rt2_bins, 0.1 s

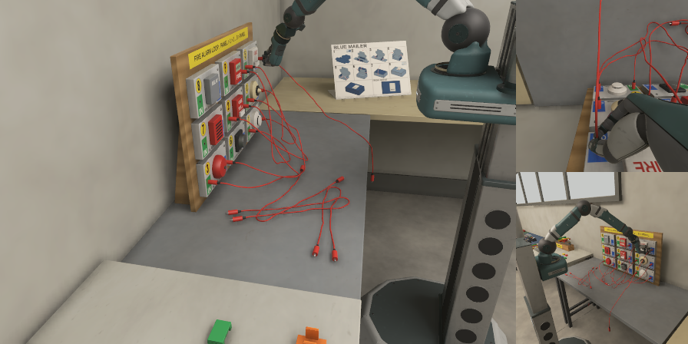R 736 -282 1129, 80 -54 -26, -7 35 -93, 0, tips 16 37 123, 17 53 124, 6 45 63. Base. Camera 155 1236 1442, 34 -83 -45, -93 -36 -4

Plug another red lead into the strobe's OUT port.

0 125 128 127 128 129 127 255 128 128 128 128 128 128 128 128 128 128 128 128
